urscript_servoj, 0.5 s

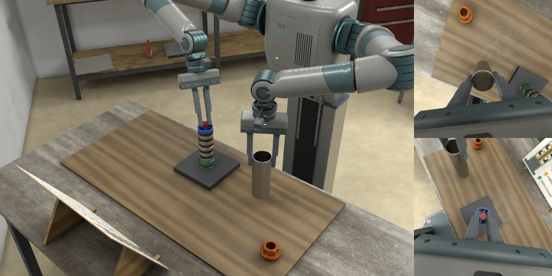R joints 120 33 -119 120 -86 47 29, 566 -62 1115, 22 32 -92, 82 -57 0, 18. L joints 110 36 -112 107 -77 76 98, 586 180 1079, 0 0 -100, 53 -85 0, 58. Torso joints 787. Base. Camera 1461 748 1913, -60 -54 -58, -65 76 -4
servoj([2.0886, 0.5695, -2.0852, 2.0975, -1.4959, 0.8207, 0.5145]) # right
rq_move(219) # right
servoj([1.9134, 0.6326, -1.9505, 1.8613, -1.3510, 1.3288, 1.7123]) # left
rq_move(138) # left
set_torso([0.787])
set_base([0.000, 0.000, 0.0000])

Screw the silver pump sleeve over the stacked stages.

servoj([2.0912, 0.5681, -2.0818, 2.0938, -1.4870, 0.8255, 0.5086]) # right
rq_move(179) # right
servoj([1.9439, 0.6018, -1.9316, 1.8526, -1.3115, 1.3510, 1.7902]) # left
rq_move(160) # left
set_torso([0.788])
set_base([0.000, 0.000, -0.0004])
